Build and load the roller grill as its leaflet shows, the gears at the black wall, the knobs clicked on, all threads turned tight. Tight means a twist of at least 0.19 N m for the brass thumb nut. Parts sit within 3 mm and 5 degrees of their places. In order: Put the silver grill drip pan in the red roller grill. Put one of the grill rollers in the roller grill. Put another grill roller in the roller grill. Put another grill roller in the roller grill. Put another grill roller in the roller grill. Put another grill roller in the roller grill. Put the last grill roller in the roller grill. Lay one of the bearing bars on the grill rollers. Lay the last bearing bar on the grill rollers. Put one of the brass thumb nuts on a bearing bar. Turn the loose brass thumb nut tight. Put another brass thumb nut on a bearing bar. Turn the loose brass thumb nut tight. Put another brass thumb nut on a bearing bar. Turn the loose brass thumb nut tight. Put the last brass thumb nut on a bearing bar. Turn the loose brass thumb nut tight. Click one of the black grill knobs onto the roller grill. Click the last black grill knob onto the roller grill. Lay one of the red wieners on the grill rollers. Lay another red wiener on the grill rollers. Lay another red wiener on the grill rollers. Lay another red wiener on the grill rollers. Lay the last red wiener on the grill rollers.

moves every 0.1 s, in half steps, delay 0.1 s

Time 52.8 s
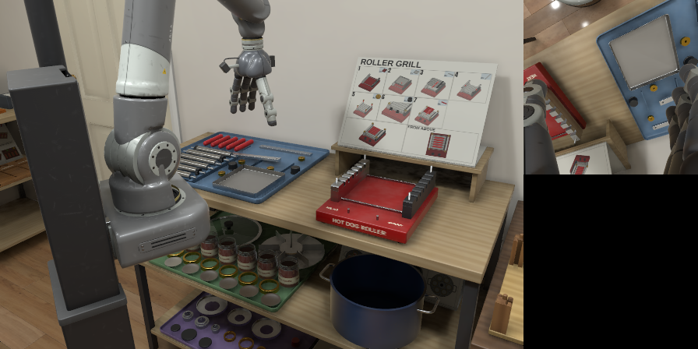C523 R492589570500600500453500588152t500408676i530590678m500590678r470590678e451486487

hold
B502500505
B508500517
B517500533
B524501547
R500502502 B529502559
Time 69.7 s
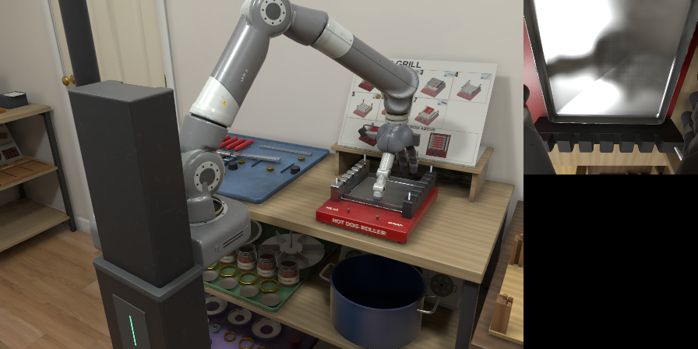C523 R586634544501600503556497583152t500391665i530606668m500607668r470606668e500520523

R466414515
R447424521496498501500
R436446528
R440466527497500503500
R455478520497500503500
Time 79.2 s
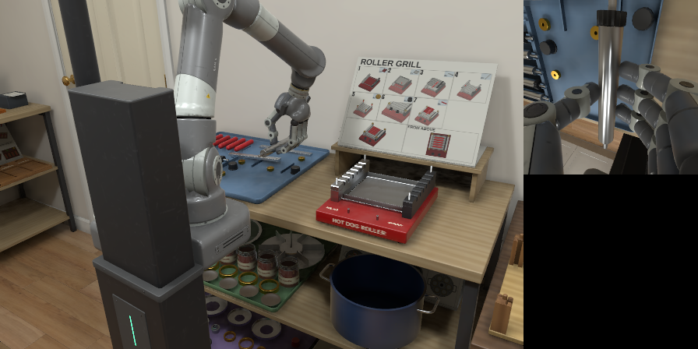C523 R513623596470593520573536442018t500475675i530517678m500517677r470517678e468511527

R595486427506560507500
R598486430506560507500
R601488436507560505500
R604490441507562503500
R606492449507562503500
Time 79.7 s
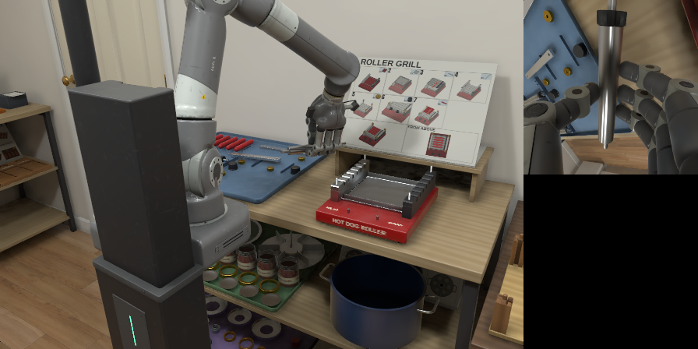C523 R539619577482589541526545415018t500475675i530517678m500517677r470517678e472508517

R607496457509560502500
R609498466508558500500
R609500473508556498500
R607506475508556498500e526518535
R606512478507554496500
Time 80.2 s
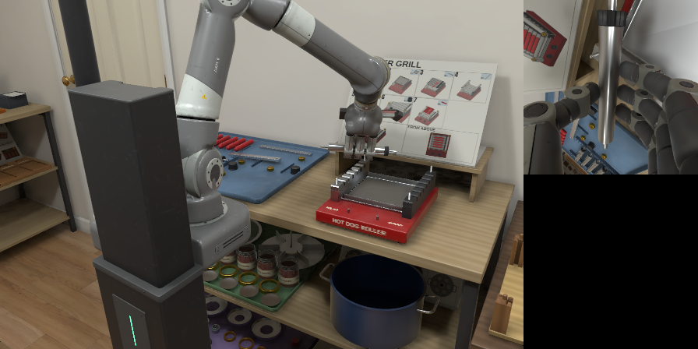C523 R570619566506586551477551417018t500475675i530517678m500517677r470517678e479510520

R592518482507546494500
R572522485505538495500
R545526490503526497500
R522526497503512497500
R507516503502504498500
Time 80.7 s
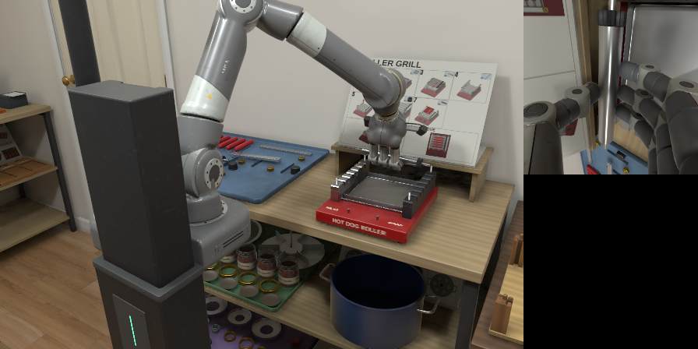C523 R590625561526583550451556433018t500475675i530517678m500517677r470517678e487516529

R500504502
hold
hold
R500512498
R499524496
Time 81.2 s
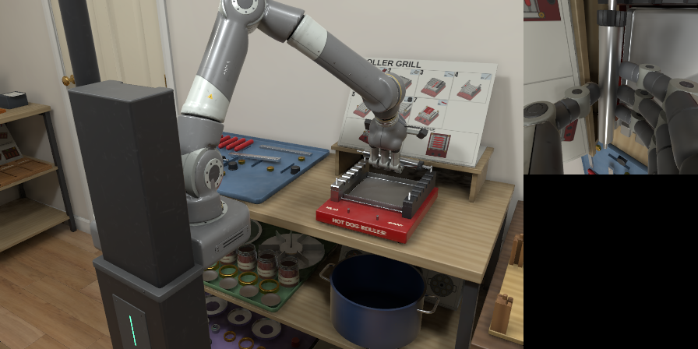C523 R590626561527582550451556434018t500475675i530517678m500517677r470517678e488517530

R503526495
R507520494
R505518495500500498500
R500518498497500497500
R497516503496500493500
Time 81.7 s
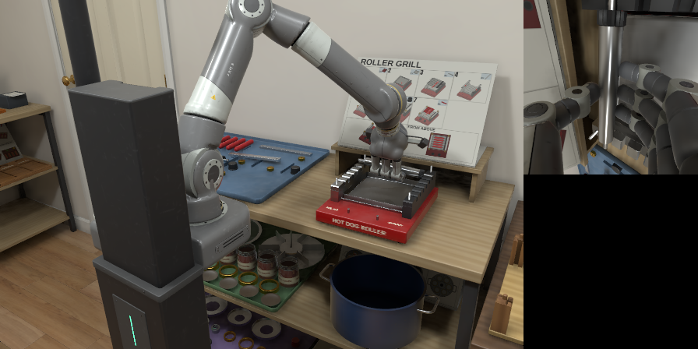C523 R591633560527582550451556433018t500475675i530517678m500517677r470517678e491519532

R495514503496500491500
R496508501497500495500t500521492r500486494
hold
R500500500
hold
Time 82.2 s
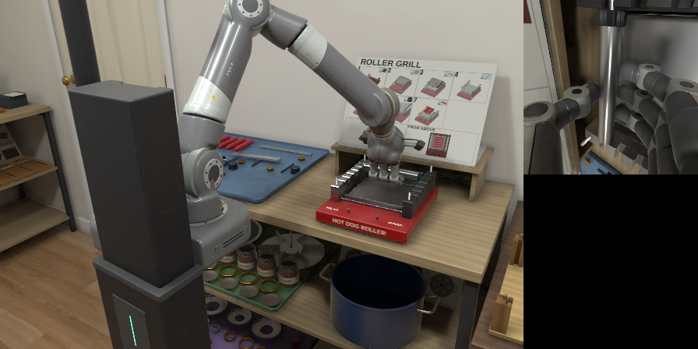C523 R591636560531582547454557432018t500475675i530517678m500517677r470516677e490519533

Rt500516494i500491497m500491497r500490496
Rt500506498i500497499m500497499r500496499
Rt500499500i500501500m500501500r500501500
Rt500498500i500502500m500502500r500502500
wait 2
R500498500
R500486500
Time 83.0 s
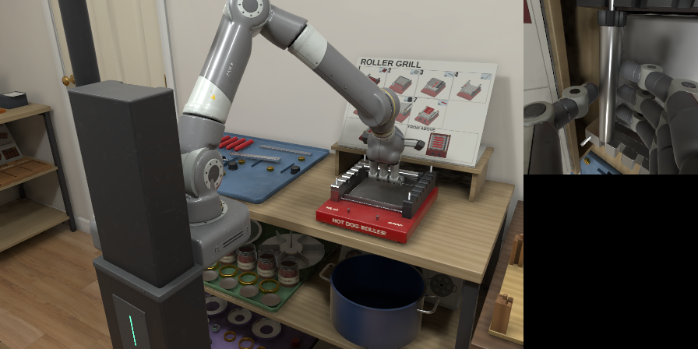C523 R591635560531582548454557432023t500473675i530519678m500519678r470519678e490519533

R498470500t500502500
R489456504t500503500
R479450508
R477458507t500501500i500504500m500504500r500504500
R481472506t500499501
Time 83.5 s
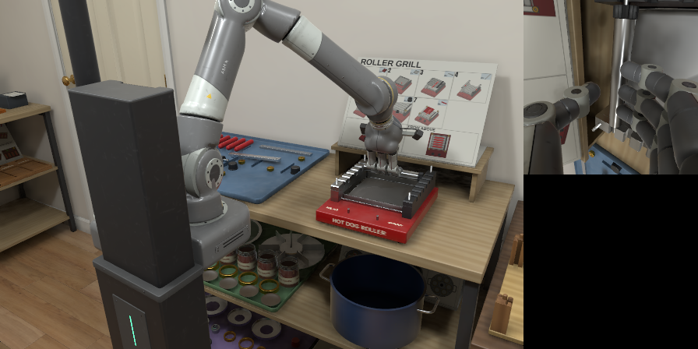C523 R588627561531582548454557432021t500475675i530520678m500520678r470519678e484515529

R491488504
hold
Rr500501500
hold
hold
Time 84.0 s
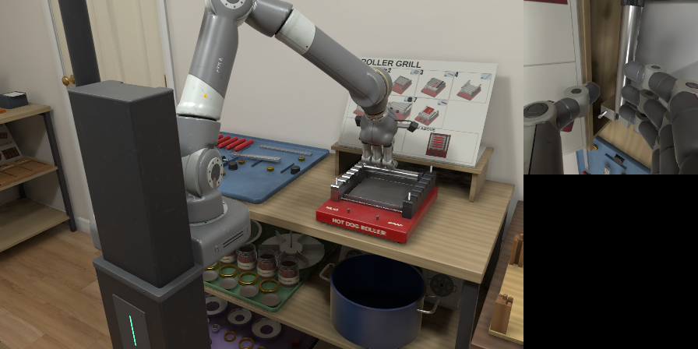C523 R586623562531582547454557432026t500474676i530524678m500523678r470523678e481513526

R487500507498492500500
R473500516496484501500
R457500528496472501500
R439500540495460503500
R423500549493450504500
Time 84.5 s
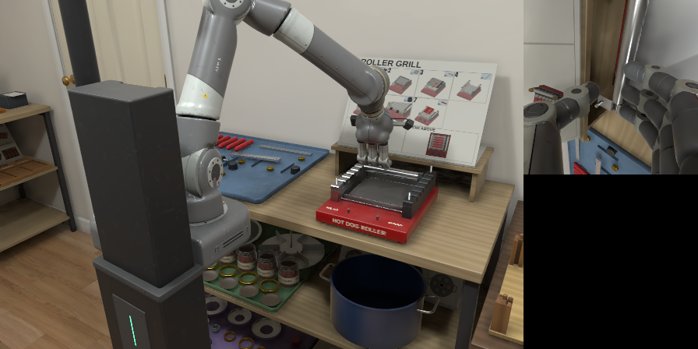C523 R580623566525584549463555425026t500474676i530524678m500523678r470523678e480512525

R408498558492442502500
R401498564490436502500
R400500566490434502500
R398500569490434500500e486506519
R396500567489434498500
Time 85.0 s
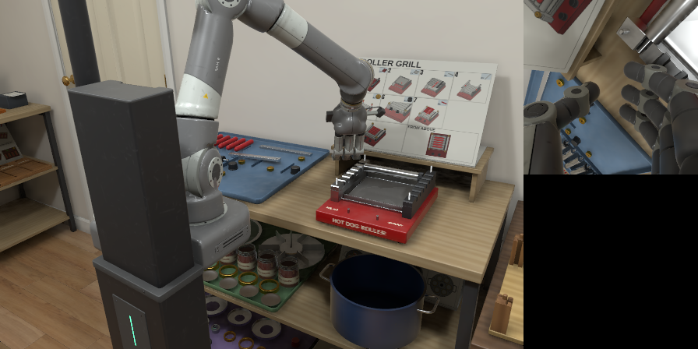C523 R552623584494588546513547413026t500474676i530524678m500523678r470523678e475512526

R396502567489434498500
R398504569491434498500
R398506569493436495500
R396506567492436493500
R396506567492436493500
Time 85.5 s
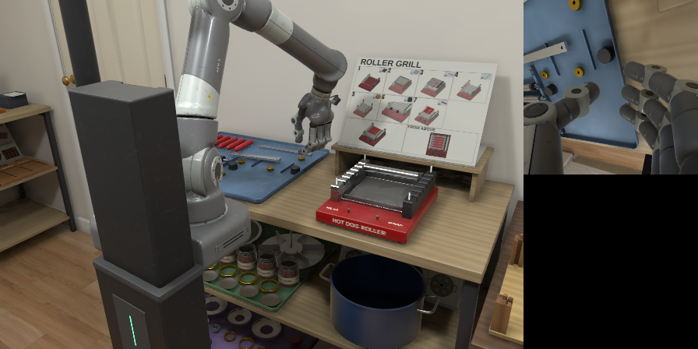C523 R527624601475592530560539430026t500474676i530524678m500523678r470523678e472513531

R396508569494436493500
R396510569496436493500
R393512566496436493500
R393514566498436492500
R396514567500436492500e463528549
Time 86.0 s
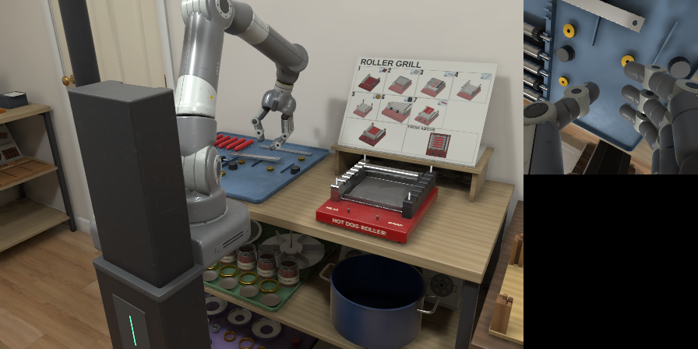C523 R498626619471595507593530476026t500474676i530524678m500523678r470523678e466518542

R395516565502436489500e461532549
R393518566502438489500e463534545
R395520563502438491500e463538545
R397522563505438493500
R399522562507438492500
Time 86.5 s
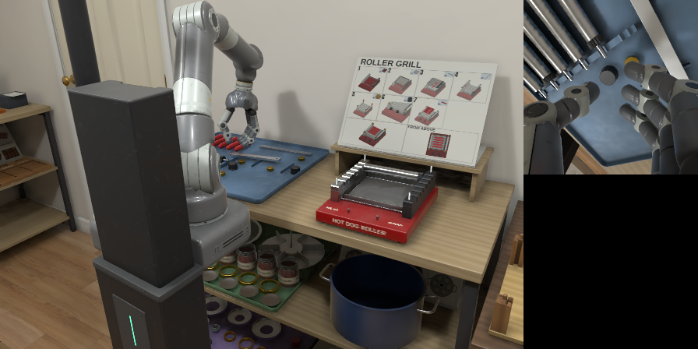C523 R470631638481598492591521535026t500474676i530524678m500523678r470523678e456528555

R402522560507442492500
R415522551507450494500
R431520541505460497500
R453512528504472499500
R471508518504482499500
